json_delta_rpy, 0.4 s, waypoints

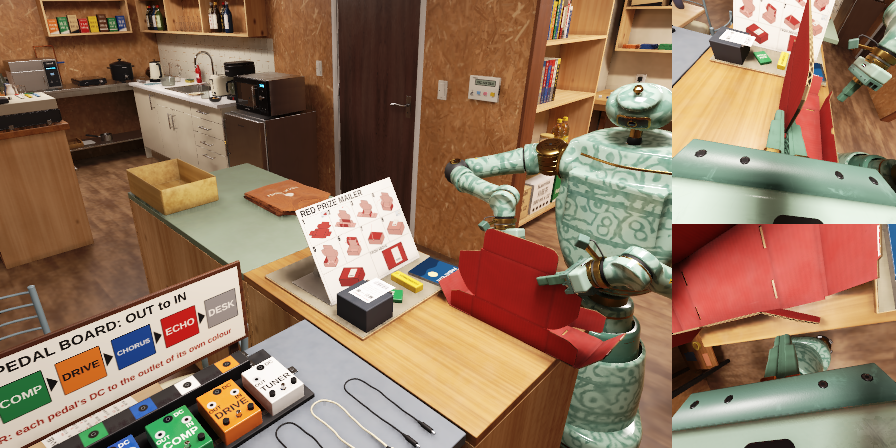R 400 -153 76, 20 30 -93, 10 -95 -28, 0. L 581 72 204, 9 -86 -51, -99 -10 0, 3. Base. Camera 1557 582 814, -53 -74 -42, -81 59 -2

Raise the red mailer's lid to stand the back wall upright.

{"right": {"position": {"x": -2.4, "y": -20.4, "z": 6.0}, "rotation": {"roll": -7.8, "pitch": -0.4, "yaw": 0.0}}, "left": {"position": {"x": 0.4, "y": 0.3, "z": -5.9}, "rotation": {"roll": 0.1, "pitch": 0.6, "yaw": 0.0}, "grip": 0.00}, "base": {"forward": -0.1, "left": 0.3, "turn_left": 0.0}}
